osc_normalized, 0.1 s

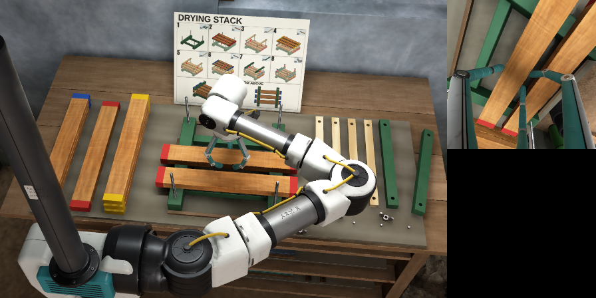R 502 -237 78, 1 0 -100, -100 0 -1, 55, tips 0 -51 199, 19 16 197, -20 16 197. Base. Camera -348 -327 1302, 59 7 -81, 10 -99 -1

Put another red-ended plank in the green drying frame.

[0.009, 0.108, 0.042, 0.000, 0.005, -0.117, -0.06, 0.000, -0.036, 0.003, 0.071, 0.030, 0.004, -0.077, 0.037, 0.004, 0.000, 0.000, 0.000]
